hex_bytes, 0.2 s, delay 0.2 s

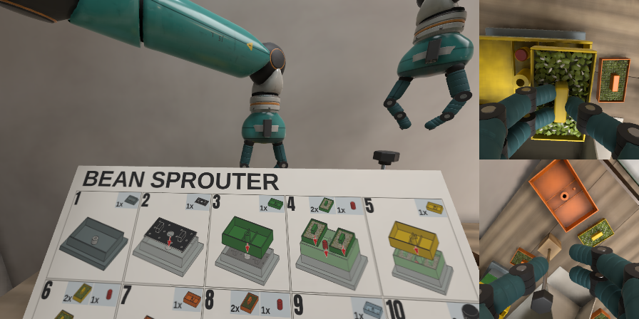R 361 -11 331, 0 100 -1, 67 -1 -74, 18, tips 0 -18 145, 12 17 146, -12 17 146. L 49 118 336, -1 100 0, 100 1 4, 7, tips 0 14 146, 12 -10 147, -12 -10 146. Base. Camera 312, 0 20 98, 100 0 0

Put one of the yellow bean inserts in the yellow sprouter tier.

800800800800800800DA88008008008008008008008008008007F98747E37FF7EEFFF800800800800800800800800800800800800
